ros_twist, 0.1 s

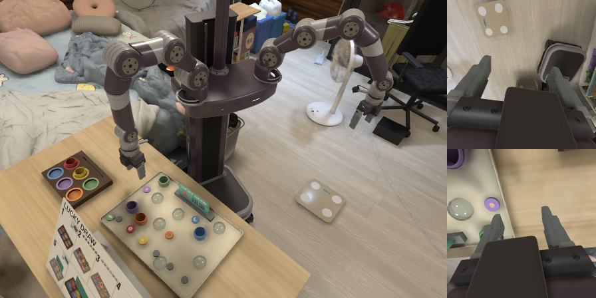R 135 -480 76, 0 0 -100, -92 -40 0, 63. L 398 503 193, 0 0 -100, 0 -100 0, 94. Base. Camera 933 -576 1023, -58 37 -73, 48 87 7

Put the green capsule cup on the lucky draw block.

right_twist: {linear: {x: 0.124, y: 0.191, z: -0.023}, angular: {x: -0.07, y: 0.00, z: 0.43}}
right_gripper: {position: 0.063}
left_twist: {linear: {x: 0.000, y: 0.000, z: 0.000}, angular: {x: 0.00, y: 0.00, z: 0.00}}
left_gripper: {position: 0.094}
cmd_vel: {linear: {x: 0.000, y: 0.000}, angular: {z: 0.00}}
